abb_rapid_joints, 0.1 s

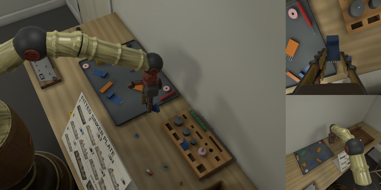R joints 4 49 6 64 1 64 -4, 780 -47 121, -5 1 -100, 0 -100 -1, 37. Torso joints 187. Base. Camera 609 -743 1196, 12 57 -81, 98 -22 -1
MoveAbsJ [3.9,48.6,5.5,64.2,0.8,64.2,-4.0], vmax, fine, tool0;
g_MoveTo 37.0;
Set_torso [186.5];
Set_base [0.0,0.0,0.0];

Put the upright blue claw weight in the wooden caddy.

MoveAbsJ [8.3,46.8,6.5,65.8,10.8,60.2,9.9], vmax, fine, tool0;
g_MoveTo 26.2;
